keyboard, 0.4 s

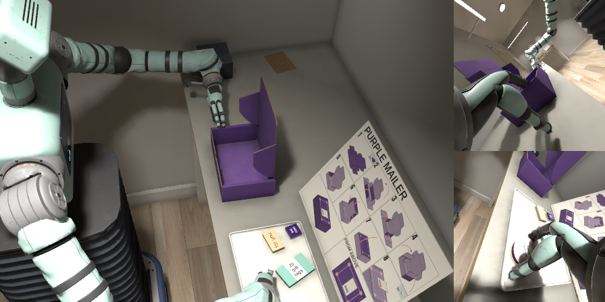R 79 1091 489, 0 100 0, 32 0 95, 76, tips 13 -5 105, 18 84 106, 4 84 105. L -31 1055 1047, 14 83 -54, -19 56 81, 81, tips 13 10 103, 18 -89 104, 3 -90 105. Base. Camera 1956, 0 75 66, 100 0 0

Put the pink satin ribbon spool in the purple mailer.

R> x36 thumb 0 10 0 index 0 -11 0 middle 0 -11 0 L> x8 middle 0 1 -1
